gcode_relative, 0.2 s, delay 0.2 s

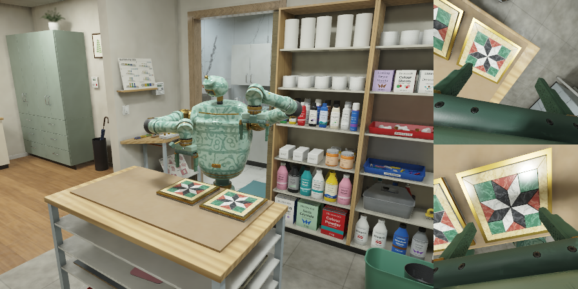R 498 -59 1043, 1 0 -100, -30 -95 -1, 110. L 481 285 1218, 0 0 -100, 0 100 0, 110. Base. Camera 1872 508 1555, -93 -27 -26, -28 96 0

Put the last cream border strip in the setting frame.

T1 G91 G1 X-0.4 Y-11.4 Z4.9 A0.0 B0.0 C0.0 S110.0
